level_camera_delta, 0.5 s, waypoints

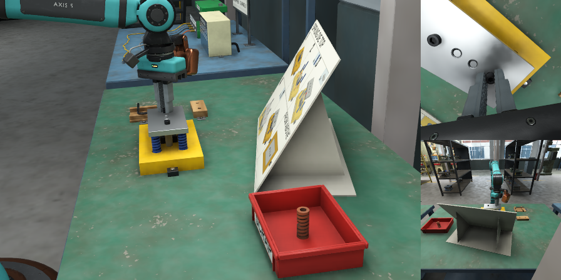R -131 368 1110, 0 100 0, -85 0 53, 12. Camera 465, -2 38 92, 100 6 0

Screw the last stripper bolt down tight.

R499501499500644500488
